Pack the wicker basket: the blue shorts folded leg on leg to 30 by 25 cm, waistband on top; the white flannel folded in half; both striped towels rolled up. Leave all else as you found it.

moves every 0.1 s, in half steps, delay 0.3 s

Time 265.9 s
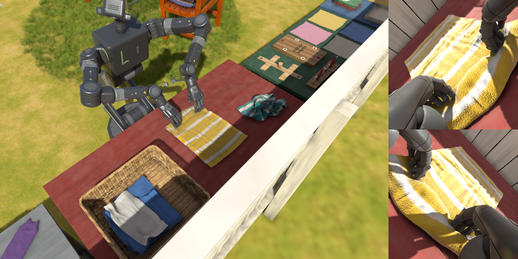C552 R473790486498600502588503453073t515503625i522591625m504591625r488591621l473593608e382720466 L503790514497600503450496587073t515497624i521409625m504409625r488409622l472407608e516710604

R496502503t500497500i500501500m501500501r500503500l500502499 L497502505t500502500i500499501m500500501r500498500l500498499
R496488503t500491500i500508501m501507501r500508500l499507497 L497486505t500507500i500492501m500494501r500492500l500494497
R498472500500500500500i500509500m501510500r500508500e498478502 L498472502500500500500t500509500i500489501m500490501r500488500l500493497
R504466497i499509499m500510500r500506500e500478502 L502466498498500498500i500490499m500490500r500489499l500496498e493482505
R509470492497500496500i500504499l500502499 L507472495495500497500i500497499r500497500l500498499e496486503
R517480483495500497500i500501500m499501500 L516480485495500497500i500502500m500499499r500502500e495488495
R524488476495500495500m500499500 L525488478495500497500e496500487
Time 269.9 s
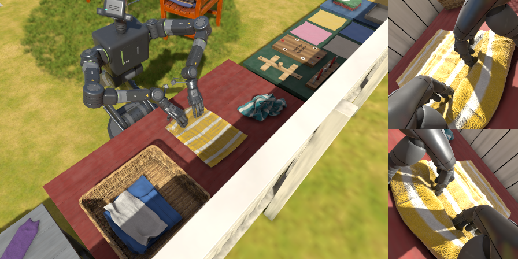C552 R480791485501600498595499469085t515497625i521595626m504599626r488598621l473594608e385721466 L503791508501600498466502594085t515502624i521403627m504401626r487402622l472401605e516712602

R497498505t500511500i500490500m500488500r500488500l500490500 L497498505t500489500i500511500m500512500r500512500l500511501
R495498505500500498500t500510500i500489500m500488500r500488500l500490500 L497498505t500491500i500512500m500512500r500512500l500511500
Rt500509500i500487500m500488500r500488500l500496500 L495498505t500491500i500512500m500512500r500512500l500510499
R495498505t500510500i500493500m500493500r500495500l500496500 L495498505t500491500i500512500m500512500r500505500l500510500
Rt500504500i500494500m500495500r500496500 L495498505t500497500i500506500m500506500r500505500l500504500
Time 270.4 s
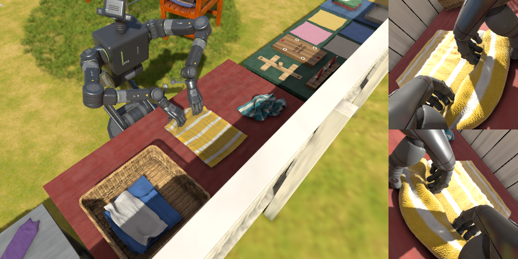C552 R479791486501600498595499469050t515515625i521579626m504580625r488578621l473576609e384721466 L503791509501600498466502594051t515484625i521417626m504419626r487421622l472417610e516712602

R496498503t500505500m500496500 L497498505t500496500i500506500m500504500l500504500
R496498503t501512497i500491498m500496499r500493500l500494500 L497498505500500498500t501487496i500508498m500504498r500507500l500507500
R495498505t502523493i500485496m500493498r500493500l500493500 L495498505t502475492i500514496m500508497l500508500
R495498505m500494498r500493500l500494500 L495498505t502478492m500508497r500505500e497494496
R495498505t500508498i500493498m500497499l500496500 Lt501489497i500507498m500504499
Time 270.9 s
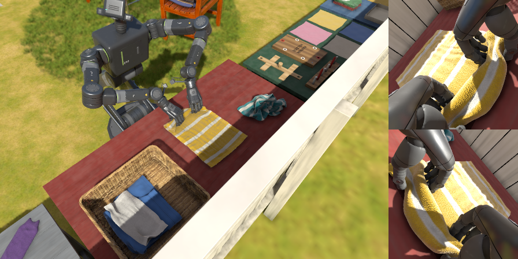C552 R479791487502600498595498469027t515525625i521567626m504568626r488567621l473569610e384722466 L502791509501600498466502594029t515475625i521431626m504432626r487433622l472429609e516712603

Rt500503500i499495499r500497500 L497498505t501495499i500504499m500502500l500501500
R495498505t500501500i499496499m500499500l500498500 L495498505t500497500i500503500r500502500l500502500
Rt500499500i500496499r500497500e502494502 L495498505t500499500i500502500
R495498505t500499500i500497499l500498500 L495498505t500500501m500502500r500502500
Rt500499500m500499500 Lt500501500r500502500l500501500
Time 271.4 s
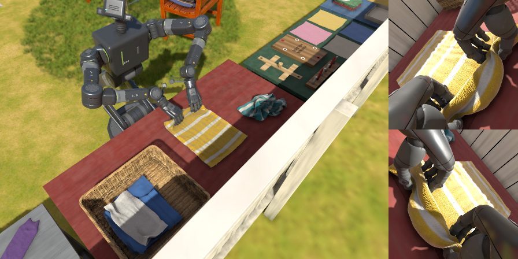C552 R478791487502600498595498469012t516535623i521561625m504563624r488559622l472560610e383722466 L501791510502600498466502594013t516465622i521437624m504437624r487439622l472437609e516711603

R495500505t499499501i500498500m500500501 L497500505i500502500l500501500
R497498505498500498500 L497498505r500502500l500501500
R495498505t499500500 L495498505498500498500t499499500
Rm500499500r500498499l500499500 L495498505t499500500i500501500
R495498505
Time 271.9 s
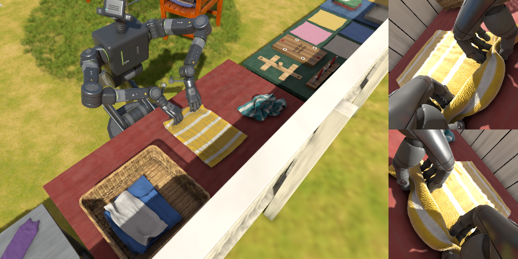C552 R477791488502600498595498469016t516531624i521561625m504563625r488557622l472558610e383721466 L500791511502600498466502594017t516469624i521436625m504438625r487441622l472440609e516711603

L497498505
Rr500499500
Rt500501500
hold
hold
